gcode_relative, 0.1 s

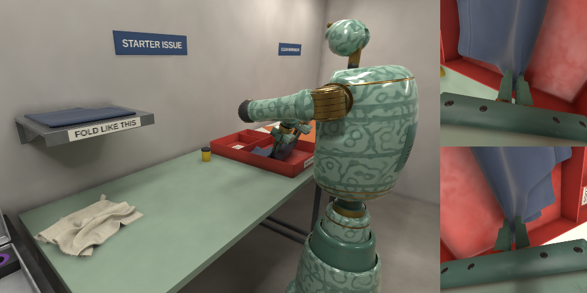R 403 -282 101, 38 0 -93, 93 -2 38, 8. L 396 -57 99, 37 -1 -93, -93 2 -37, 7. Base. Camera -217 1080 554, 62 -71 -32, -76 -65 -1

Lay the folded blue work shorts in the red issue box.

T1 G91 G1 X-6.1 Y-0.2 Z-5.5 A-0.1 B0.2 C0.0 S4.6
T2 G91 G1 X-6.2 Y-0.2 Z-5.6 A0.0 B0.4 C0.2 S6.1
